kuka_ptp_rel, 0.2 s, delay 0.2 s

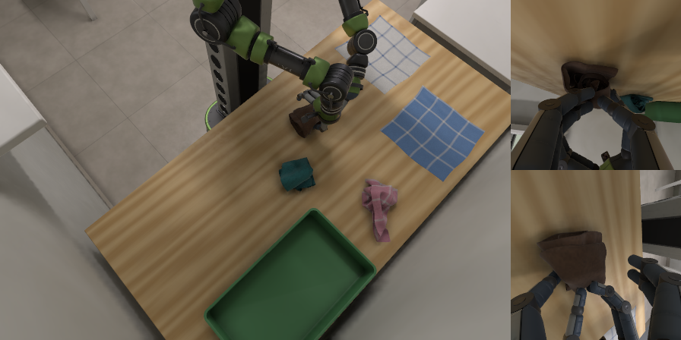R joints -23 -7 90 -5 -76 -144, 329 -81 843, -51 11 -86, -84 18 52, 92, tips 0 -55 146, 12 54 146, -12 54 147. L joints -19 -13 77 80 -31 148, 347 -44 832, -14 -78 -61, 98 -18 0, 4, tips 0 11 146, 12 -10 146, -12 -10 147. Torso joints 784. Base. Camera 587 -572 1750, -24 23 -94, 68 73 1

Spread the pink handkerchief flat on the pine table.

R: PTP_REL {A1 -3.37, A2 -3.32, A3 3.27, A4 -6.22, A5 4.11, A6 5.59}
R: GRIP(92.4)
L: GRIP(4.2)
